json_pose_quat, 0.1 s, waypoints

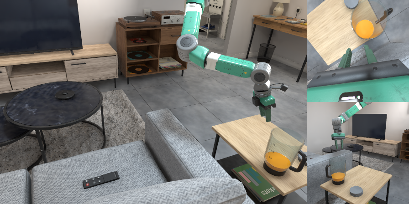R -76 551 793, -30 17 -94, 34 94 7, 40. Base. Camera 776 1142 1363, -37 -78 -50, -91 40 4
{"arm": {"position": [-0.076, 0.551, 0.793], "rotation": [0.164, -0.165, -0.971, -0.062], "gripper": 0.040}, "base": [0.000, 0.000, 0.000]}

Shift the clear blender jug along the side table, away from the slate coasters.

{"arm": {"position": [-0.089, 0.557, 0.790], "rotation": [0.166, -0.165, -0.970, -0.062]}}
